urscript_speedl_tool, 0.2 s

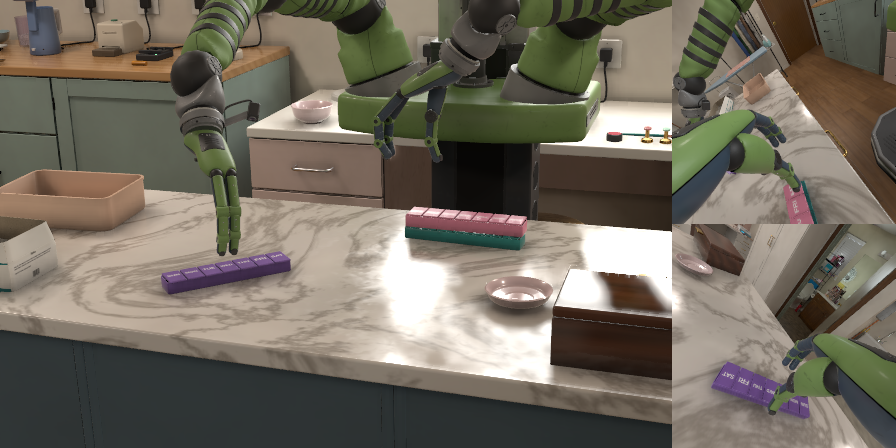R -184 480 1411, -4 99 -12, 27 -11 -96, 65, tips 19 27 146, 23 107 144, 6 107 144. L 132 408 1587, 0 100 0, 94 0 -35, 63, tips 19 -26 147, 23 -104 144, 6 -104 144. Camera 540, -1 31 95, 100 3 0

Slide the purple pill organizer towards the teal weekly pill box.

speedl(in_tool([0.005, -0.009, 0.081, 0.00, 0.00, 0.00]), a=5) # right
rq_move(115) # right
set_thumb([0.000, 0.000, 0.000]) # right
set_index([0.000, 0.000, 0.000]) # right
set_middle([0.000, 0.000, 0.000]) # right
speedl(in_tool([0.000, 0.000, 0.000, 0.00, 0.00, 0.00]), a=5) # left
rq_move(119) # left
set_thumb([0.000, 0.000, 0.000]) # left
set_index([0.000, 0.000, 0.000]) # left
set_middle([0.000, 0.000, 0.000]) # left
